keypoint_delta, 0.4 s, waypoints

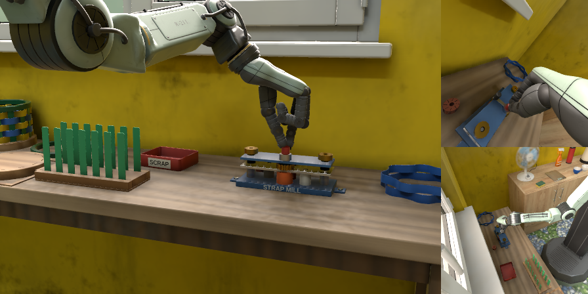R 127 202 925, 8 100 1, 99 -8 -9, 0, tips 18 49 149, 22 63 151, 8 53 83, -14 49 73. Camera 304, 0 23 97, 100 0 0

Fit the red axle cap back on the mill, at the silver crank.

R502497501499500496499500496t502506498i501494498m500500502r500500502
